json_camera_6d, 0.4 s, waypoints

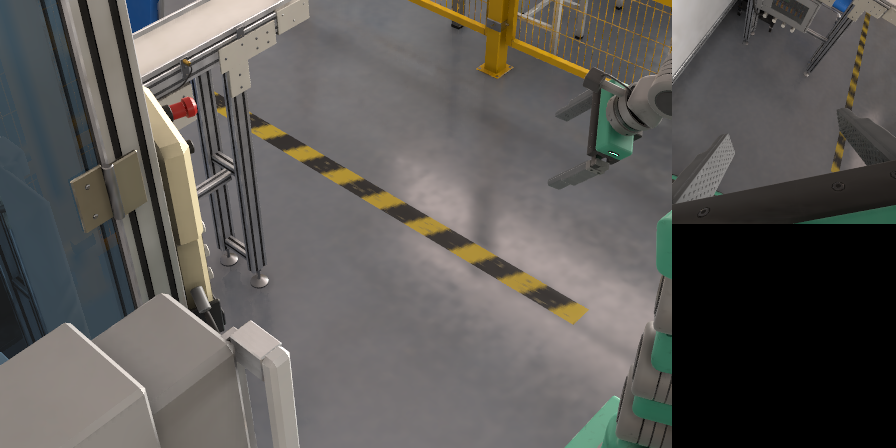R 357 -120 1590, -42 26 87, 18 -92 36, 110. Camera 2344, -4 -74 -68
{"arm": {"position": [0.357, -0.120, 1.590], "rotation": [-0.888, -0.306, -0.343, 0.177, -0.917, 0.358], "gripper": 0.110}}

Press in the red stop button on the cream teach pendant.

{"arm": {"position": [0.356, -0.138, 1.574], "rotation": [-0.888, -0.305, -0.343, 0.177, -0.917, 0.357], "gripper": 0.110}}
